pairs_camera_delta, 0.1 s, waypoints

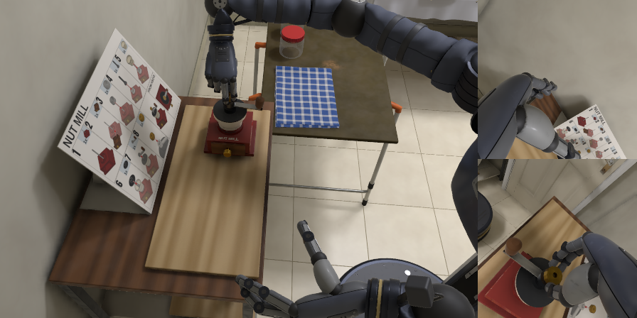R -24 -167 1018, 1 60 80, 2 80 -60, 22, tips 14 27 124, 24 64 125, 6 64 125, -10 43 56, -22 42 51. L 51 140 569, -59 -58 56, 75 -65 13, 96, tips 15 12 123, 21 -106 124, 4 -106 125, -13 -107 122, -28 -104 102. Base. Camera 900, -1 -61 -80

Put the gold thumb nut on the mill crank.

R: position x=+0 y=+0 z=+0 rotation rx=+0.2 ry=+15.7 rz=+21.4 grip=-15 thumb thumb_x=+1 thumb_y=+13 thumb_z=-3 index index_x=-1 index_y=-6 index_z=-2 middle middle_x=+0 middle_y=-6 middle_z=-2 ring ring_x=+0 ring_y=-1 ring_z=+1 little little_x=+0 little_y=+0 little_z=+0 | L: position x=+0 y=+1 z=+1 | base forward=+0 left=+0 turn_left=+0.0
